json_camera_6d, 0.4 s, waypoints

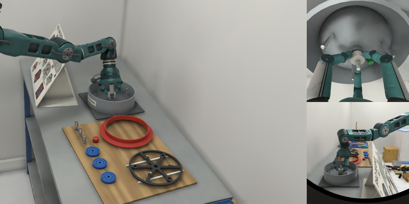R -203 -43 1835, -2 75 66, -18 -65 74, 33, tips 0 -25 152, 21 12 152, -22 13 152. Base. Camera 945, 13 -86 -49
{"arm": {"position": [-0.203, -0.043, 1.835], "rotation": [-0.984, 0.102, -0.145, -0.176, -0.648, 0.741], "gripper": 0.033, "thumb": [0.000, -0.025, 0.152], "index": [0.021, 0.012, 0.152], "middle": [-0.022, 0.013, 0.152]}, "base": [0.000, 0.000, 0.000]}

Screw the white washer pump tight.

{"arm": {"position": [-0.201, -0.044, 1.835], "rotation": [-0.970, 0.133, -0.205, -0.242, -0.650, 0.721], "gripper": 0.034, "thumb": [0.000, -0.026, 0.152], "index": [0.022, 0.012, 0.152], "middle": [-0.023, 0.013, 0.152]}, "base": [0.000, 0.000, 0.000]}
